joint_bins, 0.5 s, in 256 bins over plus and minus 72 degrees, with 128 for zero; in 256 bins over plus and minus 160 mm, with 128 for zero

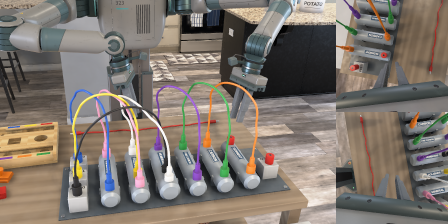R joints 85 33 -94 118 -101 72 14, 532 -52 135, 8 23 -97, 95 -31 1, 24. L joints 107 50 -125 99 -75 55 -31, 633 301 137, 8 -22 -97, -95 -32 -1, 24. Torso joints 796. Base. Camera 1650 -176 692, -88 19 -44, 21 98 2

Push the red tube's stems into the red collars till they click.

133 128 107 141 127 158 123 48 120 113 128 165 95 167 172 48 129 128 128 128
